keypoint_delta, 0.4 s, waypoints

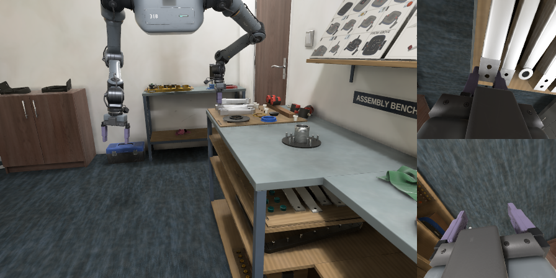R -450 373 1200, -11 99 -5, -99 -10 6, 94. L 62 301 1777, 0 100 0, 13 0 -99, 34. Base. Camera 363, -1 30 95, 100 3 0

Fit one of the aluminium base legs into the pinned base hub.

R500500500 L529468419490501533511501466 B500500500
